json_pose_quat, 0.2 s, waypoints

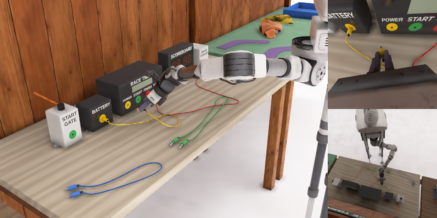R 881 22 63, 68 -8 -73, -12 -99 0, 12. Base. Camera 400 1401 781, 24 -86 -45, -97 -25 -4
{"arm": {"position": [0.881, 0.022, 0.063], "rotation": [0.023, 0.928, -0.055, 0.367], "gripper": 0.012}, "base": [0.000, 0.000, 0.000]}

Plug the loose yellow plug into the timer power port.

{"arm": {"position": [0.903, -0.005, 0.058], "rotation": [0.060, 0.918, -0.148, 0.363], "gripper": 0.000}}
